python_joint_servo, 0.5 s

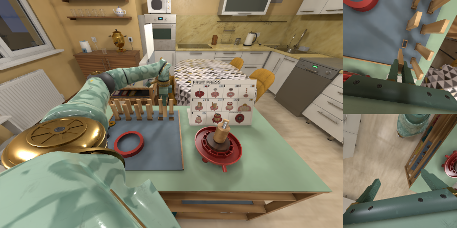R joints 132 59 -94 115 -112 133 -170, 389 -271 379, 0 0 -100, 0 100 0, 110. L joints 85 73 -77 78 -129 109 109, 477 541 163, 0 1 -100, 65 76 0, 11. Torso joints 309. Base. Head 50 40. Camera 132 65 564, 49 59 -64, 76 -64 0
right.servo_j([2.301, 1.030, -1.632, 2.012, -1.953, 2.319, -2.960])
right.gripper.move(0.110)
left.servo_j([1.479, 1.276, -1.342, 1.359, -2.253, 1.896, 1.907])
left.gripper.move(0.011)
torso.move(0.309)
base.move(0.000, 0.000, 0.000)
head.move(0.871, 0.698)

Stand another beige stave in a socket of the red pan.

right.servo_j([2.303, 1.030, -1.632, 2.011, -1.953, 2.321, -2.962])
left.servo_j([1.586, 1.053, -1.400, 1.403, -2.296, 1.986, 2.120])
left.gripper.move(0.000)
